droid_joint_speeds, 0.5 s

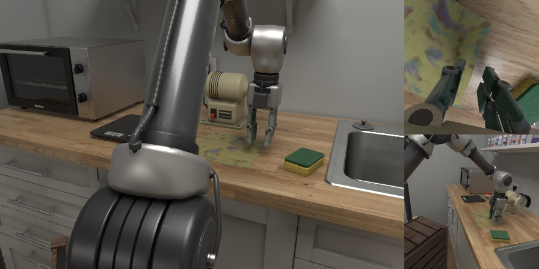R joints -54 31 93 2 55 8, 654 364 963, -2 3 -100, 71 -70 -4, 32. Camera 214 -370 1289, 33 88 -36, 94 -35 0

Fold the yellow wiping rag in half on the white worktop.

[-0.02, 0.10, 0.02, 0.00, -0.12, 0.02, 0.72]
